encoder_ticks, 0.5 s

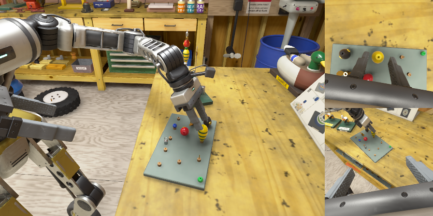R joints 50 44 -18 140 -103 87 9, 379 -102 280, 51 64 -58, 84 -52 16, 110. L joints 69 45 -67 96 -124 76 42, 574 217 95, 50 -5 -87, -10 -100 0, 42. Torso joints 380. Base. Camera 654 -317 505, -30 77 -56, 94 35 -1
2615,2544,1838,3637,875,3043,2154,110,2828,2564,1280,3138,637,2907,2524,42,380,0,0,2048

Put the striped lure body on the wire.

2615,2544,1838,3637,875,3043,2154,110,2796,2550,1268,3105,610,2864,2520,42,380,0,0,2048
